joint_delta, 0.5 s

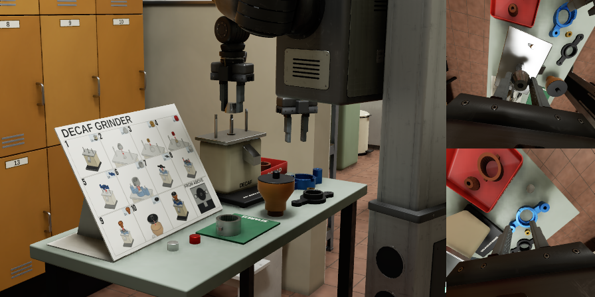R joints 98 32 -125 109 -59 -3 5, 481 -253 142, 1 0 -100, -35 -94 -1, 38. L joints 105 -10 -114 78 -67 20 106, 522 -45 245, 0 0 -100, -96 -29 0, 38. Torso joints 792. Base. Camera -813 1095 510, 75 -62 -21, -64 -77 0

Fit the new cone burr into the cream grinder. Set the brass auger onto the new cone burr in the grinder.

R512501502567488482488500 L501500501501500499501494 B500500500
